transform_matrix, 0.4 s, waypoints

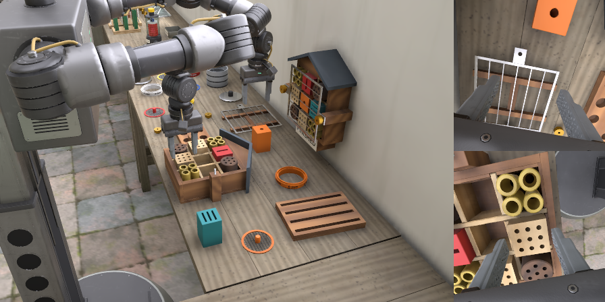R 345 30 917, 0 0 -100, -99 -15 0, 56. L 640 263 949, 0 0 -100, -100 -7 0, 74. Base. Camera 231 -1013 1585, 19 82 -54, 97 -23 0
right matrix: 0.151 -0.989 0.000 0.345 -0.989 -0.151 0.000 0.030 0.000 0.000 -1.000 0.917; gripper: 0.056
left matrix: 0.067 -0.998 0.002 0.640 -0.998 -0.067 0.004 0.263 -0.004 -0.002 -1.000 0.949; gripper: 0.074
base: 0.000 0.000 0.000

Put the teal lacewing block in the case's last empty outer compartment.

right matrix: 0.435 -0.900 0.002 0.350 -0.900 -0.435 0.001 -0.021 -0.001 -0.002 -1.000 0.935; gripper: 0.061
left matrix: 0.068 -0.998 0.002 0.640 -0.998 -0.068 0.005 0.262 -0.005 -0.002 -1.000 0.949
